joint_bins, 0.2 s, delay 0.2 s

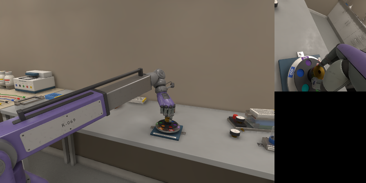R joints 20 98 248 -35 -113 108, 654 -336 69, 0 0 -100, -74 -67 0, 8, tips 16 28 121, 15 70 123, 7 33 70, -8 28 64, -17 31 56. Torso joints 516. Base. Camera -132 -501 431, 88 38 -27, 40 -92 0

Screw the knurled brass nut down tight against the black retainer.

128 130 99 126 166 73 29 128 127 128 128 129 128 128 128 127 128 128 128 128 128 128 128 128 128 128
